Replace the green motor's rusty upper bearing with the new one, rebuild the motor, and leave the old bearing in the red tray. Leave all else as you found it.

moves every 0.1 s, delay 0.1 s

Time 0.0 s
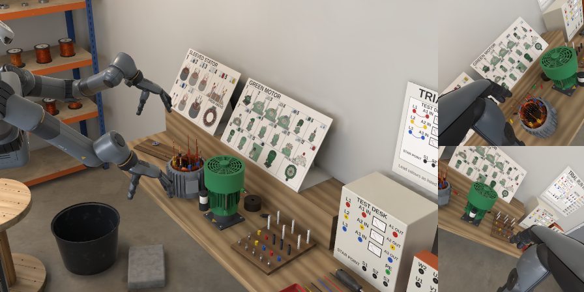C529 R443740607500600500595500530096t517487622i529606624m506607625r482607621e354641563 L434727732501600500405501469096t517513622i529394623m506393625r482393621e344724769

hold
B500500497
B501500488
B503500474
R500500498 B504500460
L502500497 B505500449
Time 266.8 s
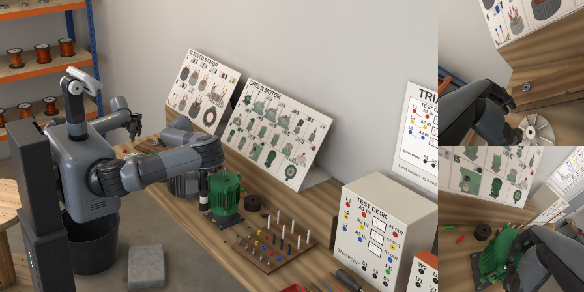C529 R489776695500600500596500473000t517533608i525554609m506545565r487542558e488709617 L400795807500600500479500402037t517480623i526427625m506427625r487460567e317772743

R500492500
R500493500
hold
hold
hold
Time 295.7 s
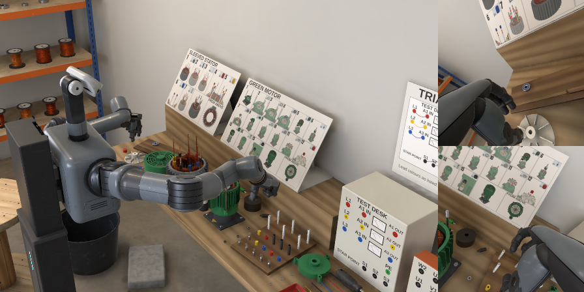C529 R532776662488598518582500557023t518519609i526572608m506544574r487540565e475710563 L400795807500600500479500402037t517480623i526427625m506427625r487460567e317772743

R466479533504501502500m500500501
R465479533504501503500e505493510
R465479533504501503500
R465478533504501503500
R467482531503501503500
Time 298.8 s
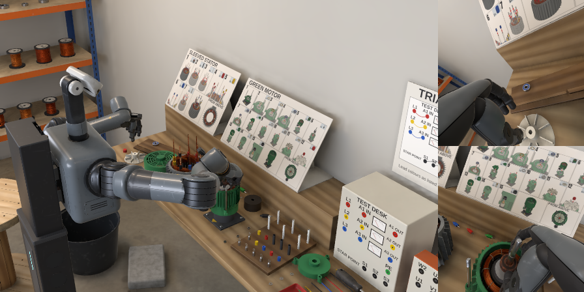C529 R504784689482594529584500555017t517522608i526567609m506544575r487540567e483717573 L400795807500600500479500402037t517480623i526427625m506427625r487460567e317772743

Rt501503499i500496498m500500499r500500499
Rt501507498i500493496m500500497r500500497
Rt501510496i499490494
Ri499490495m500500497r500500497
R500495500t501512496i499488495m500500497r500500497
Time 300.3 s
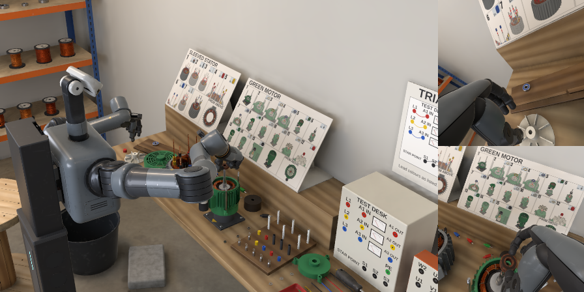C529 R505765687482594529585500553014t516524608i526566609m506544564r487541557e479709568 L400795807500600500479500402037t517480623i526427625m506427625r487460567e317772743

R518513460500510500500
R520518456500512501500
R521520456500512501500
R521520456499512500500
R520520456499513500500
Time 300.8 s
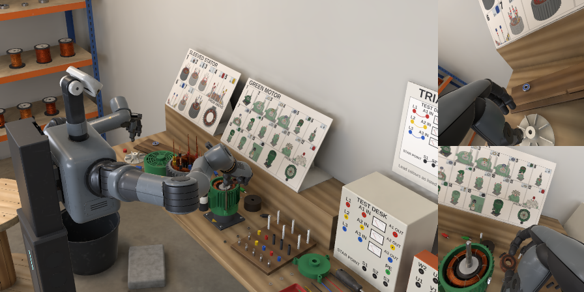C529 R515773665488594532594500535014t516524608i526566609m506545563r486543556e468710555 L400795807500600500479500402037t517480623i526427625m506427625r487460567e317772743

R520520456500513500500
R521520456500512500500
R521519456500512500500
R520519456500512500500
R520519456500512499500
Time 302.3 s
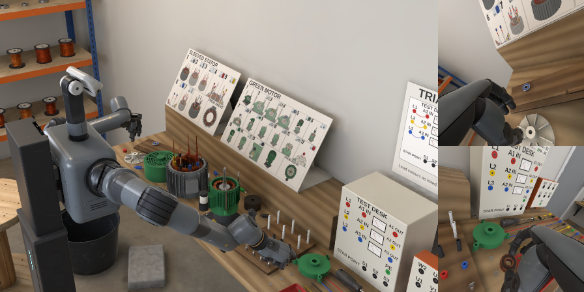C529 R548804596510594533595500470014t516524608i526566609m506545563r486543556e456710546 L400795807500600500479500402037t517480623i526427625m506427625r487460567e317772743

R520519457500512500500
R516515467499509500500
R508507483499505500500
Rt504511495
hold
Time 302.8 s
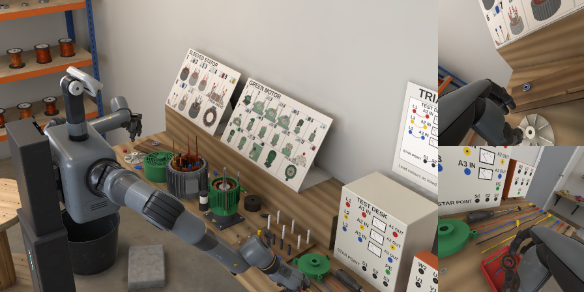C529 R557812577516594530588500453014t516524608i526566609m506545563r486543556e460714547 L400795807500600500479500402037t517480623i526427625m506427625r487460567e317772743

hold
hold
R504510494
R507520489
R505524491
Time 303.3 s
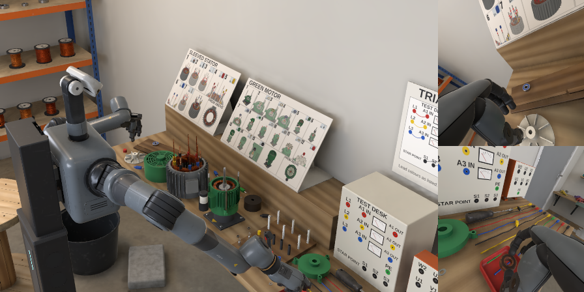C529 R558814576516594530588500453014t518524608i526566609m506545563r486543556e462717548 L400795807500600500479500402037t517480623i526427625m506427625r487460567e317772743

R502521496
R500515499
R499510500
R499511500
hold
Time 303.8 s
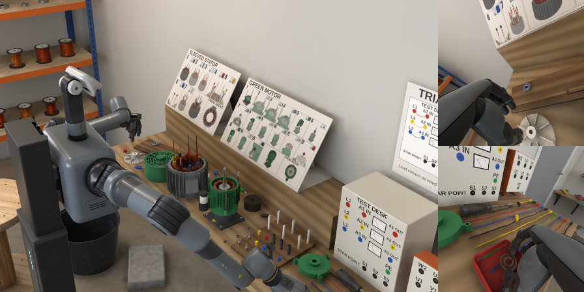C529 R559821574518594529588498453014t518524608i526566609m506545563r486543556e464721549 L400795807500600500479500402037t517480623i526427625m506427625r487460567e317772743

R498510500501500502500
hold
hold
R501506499
R504503497
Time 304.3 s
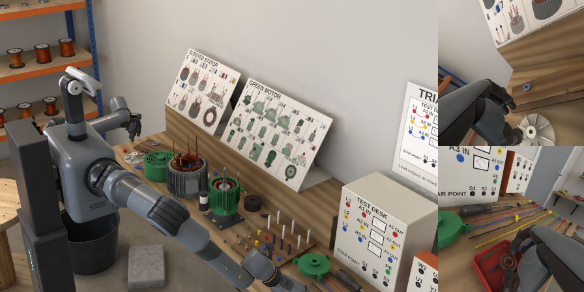C529 R559821574519594530588497453014t518524608i526566609m506545563r486543556e464721549 L400795807500600500479500402037t517480623i526427625m506427625r487460567e317772743

R505502497
R504503498
R501506499
R500508499
hold
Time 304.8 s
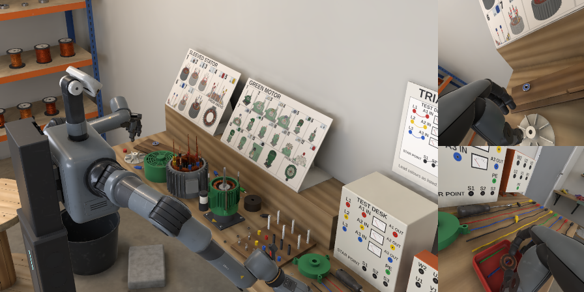C529 R561821573517594530588498453014t518524608i526566609m506545563r486543556e465721549 L400795807500600500479500402037t517480623i526427625m506427625r487460567e317772743

R499508499t501511495i499488495
hold
hold
R499504500
R500501500500499501500
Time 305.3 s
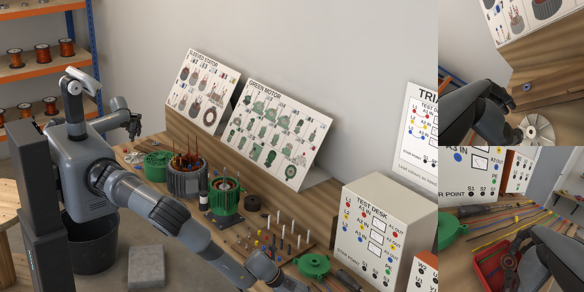C529 R561821573518594530588498453014t517525608i526566609m506545563r486543556e464721549 L400795807500600500479500402037t517480623i526427625m506427625r487460567e317772743

R499499501500496501500
R498498502500492501500
R498500503501491501500
R498502502501493501500
R499504501
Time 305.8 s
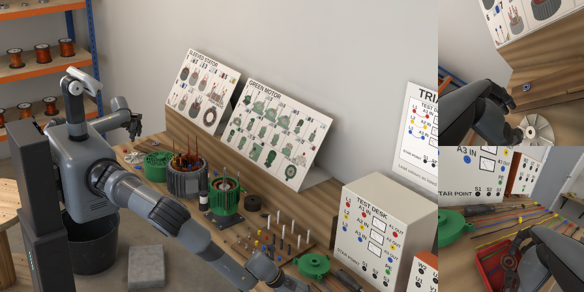C529 R560821574514594532593499463014t517525608i526566610m506545563r486543556e464722548 L400795807500600500479500402037t517480623i526427625m506427625r487460567e317772743

R500504500500499501500
R500504500
R499505500
hold
hold
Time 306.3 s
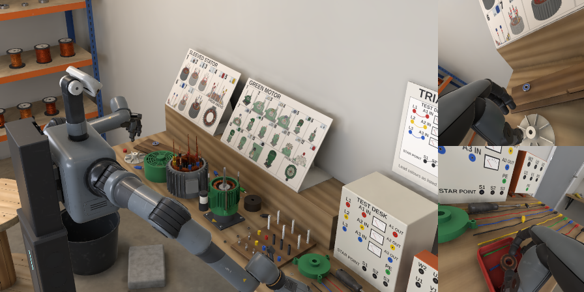C529 R560822574513594531594499465014t517525608i526566610m506545563r486543556e464722548 L400795807500600500479500402037t517480623i526427625m506427625r487460567e317772743

hold
Lt500501500i500498500m500501500
Lt500508501i501490502m500508497
Lt500519501i502479502m500521480
Lt500528499i503474499m500528461
Lt500526497i502478497m500520457
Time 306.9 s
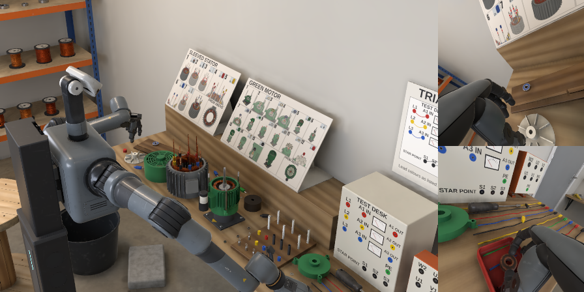C529 R560822574513594531594499465014t517525608i526566610m506545563r486543556e464722549 L400795807500600500479500402052t517497625i528407627m506448605r487460567e317772743

hold
Lm500502490
Lm500500496
hold
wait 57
Rt504511495i499487494
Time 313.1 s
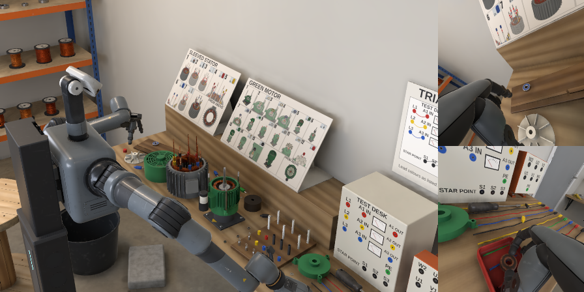C529 R560822574513594531594499465014t517525608i526566610m506545563r486543556e464722548 L400795807500600500479500402071t517513622i529394624m506456575r487460567e317772743

hold
hold
hold
hold
hold
hold
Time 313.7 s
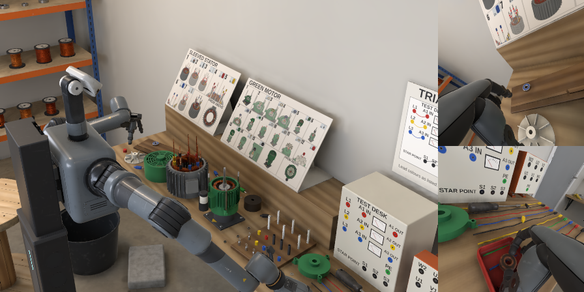C529 R560822574513594531594499465014t519525608i526566610m506545563r486543556e464722548 L400795807500600500479500402071t517513622i529394624m506456575r487460567e317772743

hold
hold
hold
hold
Rt501511495
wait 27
R500502501t501509497i499489496 Lt500491502i500502501
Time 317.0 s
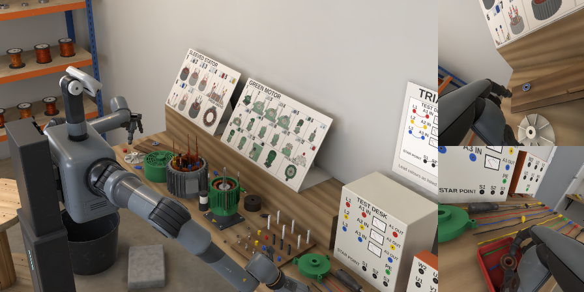C529 R560822574513594531594499465014t518525608i526566610m506545563r486543556e464722548 L400795807500600500479500402071t517513622i529394624m506456575r487460567e317772743

R500500501t501503499i500496499 L502501501500499500500t500485502i499508501
R500499501t500499500i500501500 L505506510500493496500t500483498i499511501
L509512519501487492500t500486493i499511500
Rt500498500i500502500 L511515524501484491500t500488487i499512494
Rt500497500i500503500 L511515525501484491500t500490487i499512489
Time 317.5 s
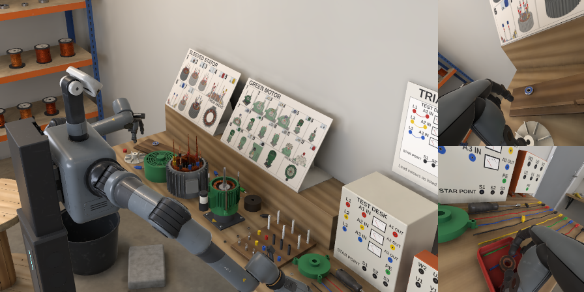C529 R560822574512594532594500465015t517524608i526567610m506545563r486543556e464722548 L403798813507600501492502400045t517493619i528407625m506456575r487460567e320774743

R500496500t500496500i500504500 L511515525502483490500t500496493i499513485
R500491500 L510515524502483490500t500497496i500504493
R501481500t500499500i500503500m500499502r500499502 L510515524501484491500i500504494
R501472500m500500506r500499505 L510515524501484491500t500496499i500501501m500500499
R500466500i500501499m500500506r500499505 L511516524502484491500t500499499i500501498m500500499
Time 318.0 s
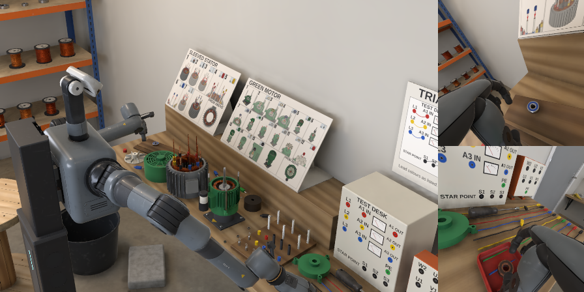C529 R560814575512594532594500465021t517520608i526572610m506544566r487542558e462717548 L410807828525597508525501403029t517485608i527422610m506456575r487460567e334782744

R500463499m500500506r500499505 L510515522502485491500t500497500i500502499
R500462499m500500505r500499505 L507509513501490494500t501495499i500506497m500500497r500500497e513503502
R500465500m500499505r500499505 Lt500501500i500500499m500500501r500501500
R499479500r500499504 Lr500500501
R499493500
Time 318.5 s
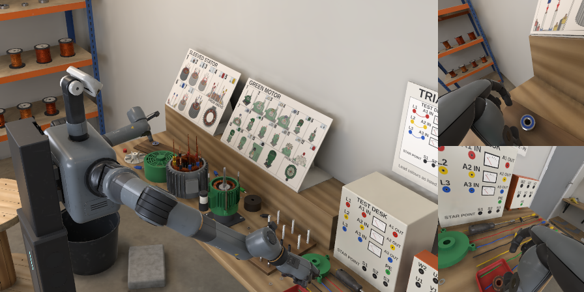C529 R560797574512594532593500464021t517520608i526572609m506544574r487541565e456710545 L413811834531594513540500408025t517482608i527425608m506456574r487460566e341784745

hold
hold
hold
hold
L499500500
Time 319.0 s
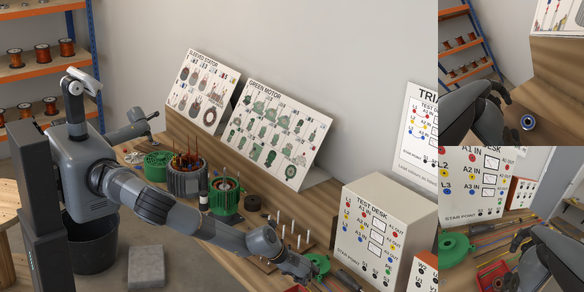C529 R560797574512594532593500464021t517520608i526572609m506543575r487540567e455709545 L413811834531594514540500408028t517484608i527423609m506456575r487460567e340784745

L499500500
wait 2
L507507504
L515514506
L515516505
L509513503
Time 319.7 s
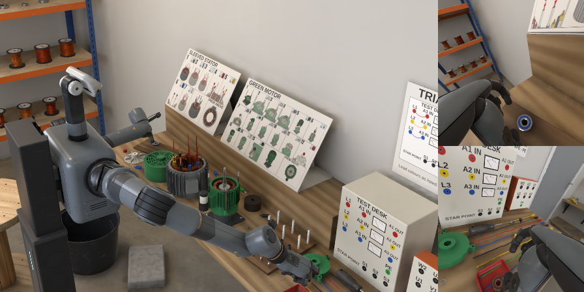C529 R560796574512594532593500464021t517520608i526572609m506543575r487540567e455709545 L416814835531594513540500408028t517484608i527423609m506456575r487460567e343784746

L503511502
L500510500
L500509500
L500509500
hold
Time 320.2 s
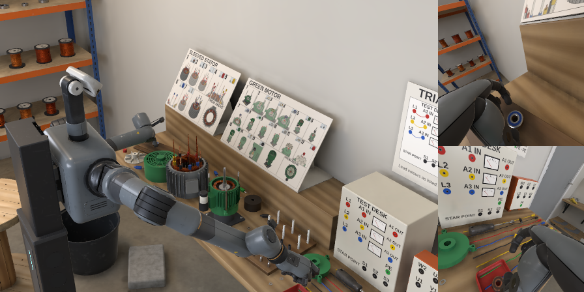C529 R560797574512594532593500464021t517520608i526572609m506543575r487540567e455709545 L418820836531594513540500408028t517484608i527423609m506456575r487460567e346785745

L500502500
hold
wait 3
Lt500495500i499505500
hold
hold
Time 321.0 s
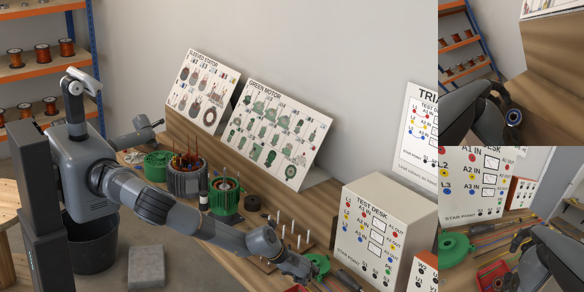C529 R560797574512594532593500464021t517520608i526572609m506543575r487540567e455709545 L418821836531594513540500408023t517481608i526426609m506456575r487460567e346786745

Lt500497500i499505500
hold
Li499505500
Lt500498499i499505500
Lt500497499i499505500
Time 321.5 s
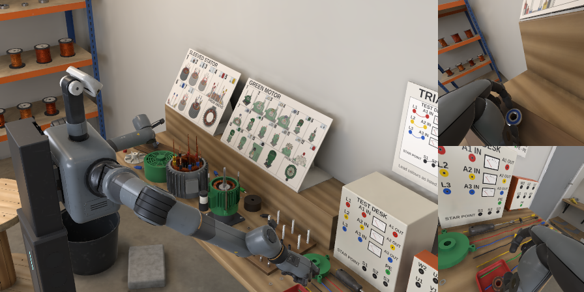C529 R560797574512594532593500464021t517520608i526572609m506543575r487540567e455709545 L418821836531594513540500408017t517478608i526433609m506456575r487460567e346786745

Lt500496500i499505500
Lt500499500i500501499
Lt501497499i500503498m500500498r500500498
Lt501496498i500504498m500500497r500500497
L500498500t501496499i500505499
L500494500t501496498i500506498m500500497r500500497
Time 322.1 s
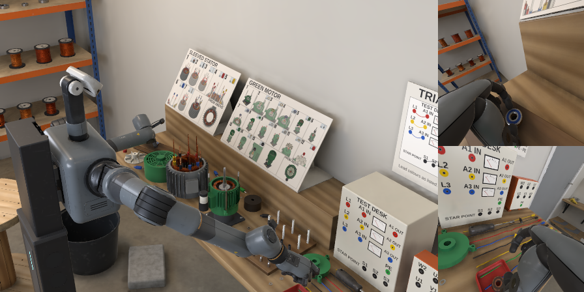C529 R560797574512594532593500464021t517520608i526572609m506543575r487540567e455709545 L418821836531594514540500408014t517476608i526434609m506456573r487460565e346785745

L500489500t500496498i499507497m500500497r500500497
L500485500t501495498i500508497m500500497
L505481493500503500500
L514476482500509500500t501494498i499509496m500500498r500499498e494496502
L522473472500513500500e492496502
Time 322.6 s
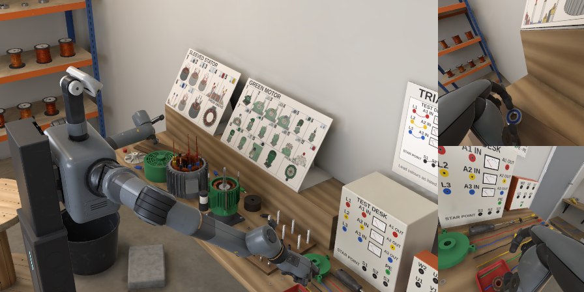C529 R560797575512594532593500464021t517520608i526572609m506543575r487540567e455709545 L420814834532594512536500407014t517475608i526434610m506456569r487460562e345784746

L526473466500516500500t501492497i499510495m500500498r500499498
L527474465500517500500
L528473464499517500500t502491496i499511494m500500498r500499498
L528473465499517500500
L528474465500517500500t503490496i499512494m500499498r500499498e504495506
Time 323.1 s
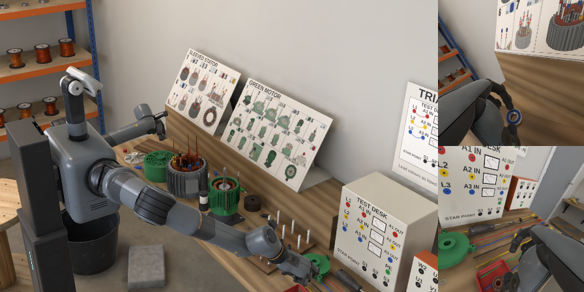C529 R560797574512594532593500464021t517520608i526572609m506543575r487540567e455709545 L434799815534594503508500400014t516475608i526435610m506456566r487458559e344783747

L528474465500517500500e506494507
L527473465499517500500e509494508
L528473465499517500500
L528473464499517500500t502489495m500500498r500500499
L528474465499517499500
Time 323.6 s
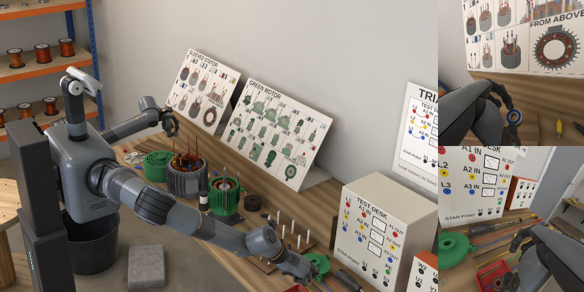C529 R560797574512594532593500464021t517520608i526572609m506543575r487540567e455709545 L448787798533594493479500402014t516475608i526435610m506455565r486457557e348781750

L528474464500517499500
L528473464500517500500
L528473464500517500500
L528473465499517500500
L529473465499517500500e528486508
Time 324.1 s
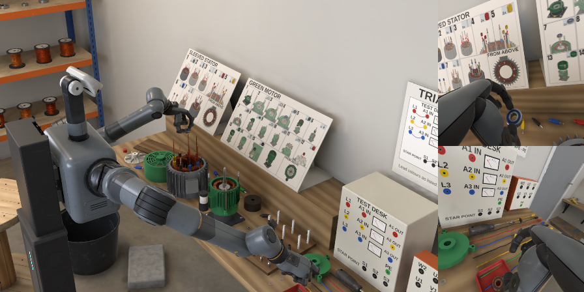C529 R560797574512594532593500464021t517520608i526572609m506543575r487540567e455709545 L464771776529594482447500415014t516475608i526434610m506455563r486457556e363776755

L528474465500517500500
L528476463500517500500
L529480461499517499500
L529485459499517499500
L528491456500518499500
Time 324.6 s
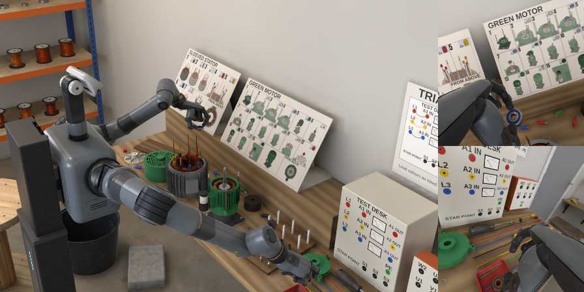C529 R560797574512594532593500464021t517520608i526572609m506543575r487540567e455709545 L479759756522594474423500436014t516475608i526434610m506455563r486457556e379769756

L526496455500517500500
L524499454499517500500
L523502453499517499500
L520505452500517499500
L517506451500517499500t504489495i499513493
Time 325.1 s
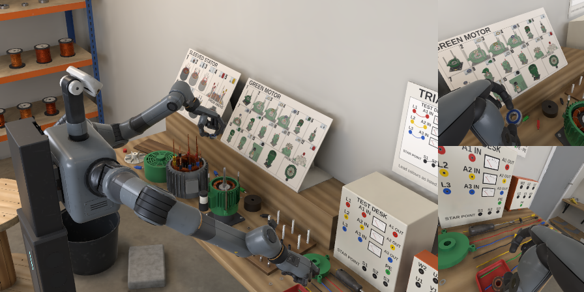C529 R560797574512594532593500464021t517520608i526572609m506543575r487540567e455709545 L493758731512594468407500464014t516475608i526434610m506455563r486457556e393767751

L515507451500517500500
L514507450499516500500
L514508449499516500500
L514508449500517499500
L511506462500513499500
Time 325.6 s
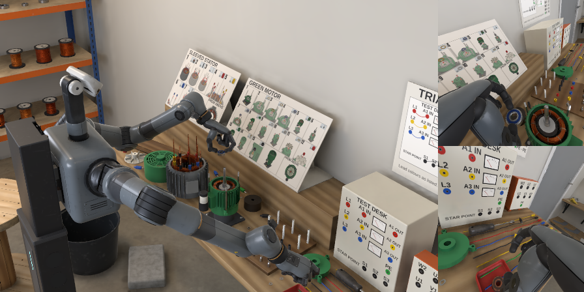C529 R560797574512594532593500464021t517520608i526572609m506543575r487540567e455709545 L501762704501594466400499494014t517475608i526434610m506455563r486457556e404766743

L505502482
L500500497499501500500
hold
hold
L500501496
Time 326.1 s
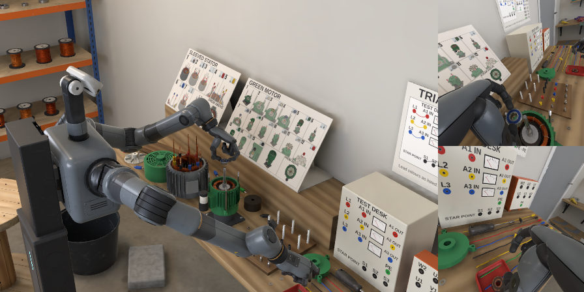C529 R560796574512594532593500464021t517520608i526572609m506543575r487540567e455709545 L502763696499594465400500503014t517475608i526434610m506455563r486457556e406766741

L500501491
L500502490
L499502491
L499503494
L500504496
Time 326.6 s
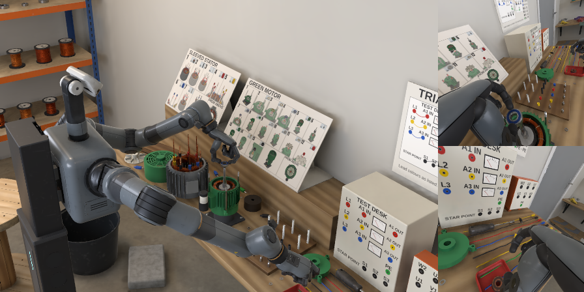C529 R560797574512594532593500464021t517520608i526572609m506543575r487540567e455709545 L502764692499594465400500503014t517475608i526434610m506455563r486457556e407767740

L500505498
L500506499
L499506500
L499505501
L500503501
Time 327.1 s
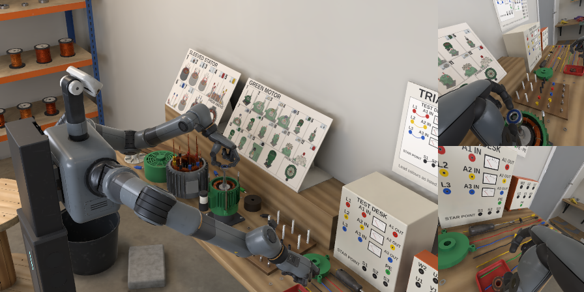C529 R560797574512594532593500464021t517520608i526572609m506543575r487540567e455709545 L502767691499594465400500503014t517475608i526434610m506455563r486457556e406768740

L500501500
hold
hold
L500505500
L500512500
